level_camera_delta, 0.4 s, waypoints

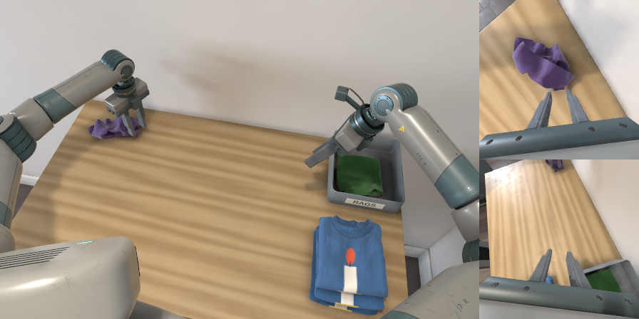R 212 742 540, -42 90 12, 58 17 80, 37. L -318 915 777, 0 100 -1, 61 0 79, 37. Base. Camera 961, 2 81 58, 100 -2 0

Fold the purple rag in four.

R429496482516482526500 L495528505500500500500 B500500500
